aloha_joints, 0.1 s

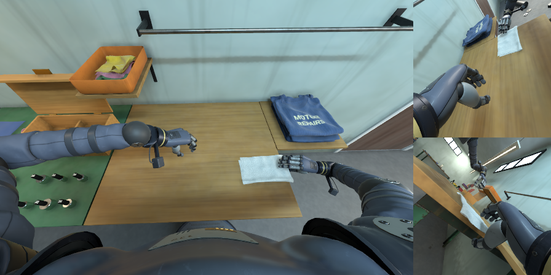R joints 31 53 -81 28 4 103 28, 385 -410 796, 30 71 -63, 1 66 75, 63, tips 15 9 124, 21 86 125, 4 88 125, -13 87 121, -27 85 110. L joints 73 53 -94 128 57 -42 21, 408 64 961, 5 -9 -99, -45 89 -10, 31, tips 15 -24 125, 21 -69 126, 4 -70 125, -13 -70 122, -28 -73 110. Torso joints 753. Base. Head -3 54. Camera 123 -4 1455, 58 -3 -81, -5 -100 0
[1.281, 0.919, -1.643, 2.232, 0.997, -0.726, 0.365, 0.32, 0.015, -0.024, 0.125, 0.021, -0.069, 0.126, 0.004, -0.070, 0.125, -0.013, -0.070, 0.122, -0.028, -0.073, 0.110, 0.535, 0.918, -1.412, 0.495, 0.065, 1.804, 0.485, 0.66, 0.015, 0.009, 0.124, 0.021, 0.086, 0.125, 0.004, 0.088, 0.125, -0.013, 0.087, 0.121, -0.027, 0.085, 0.110, 0.753, 0.000, 0.000, 0.000, -0.049, 0.951]

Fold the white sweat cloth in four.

[1.280, 0.919, -1.643, 2.232, 0.997, -0.726, 0.365, 0.32, 0.015, -0.023, 0.125, 0.021, -0.069, 0.126, 0.004, -0.070, 0.125, -0.013, -0.070, 0.122, -0.028, -0.072, 0.110, 0.523, 0.950, -1.403, 0.581, 0.077, 1.767, 0.483, 0.61, 0.015, 0.014, 0.124, 0.021, 0.083, 0.125, 0.004, 0.085, 0.125, -0.013, 0.083, 0.121, -0.028, 0.085, 0.109, 0.754, 0.000, 0.000, 0.000, -0.048, 0.951]
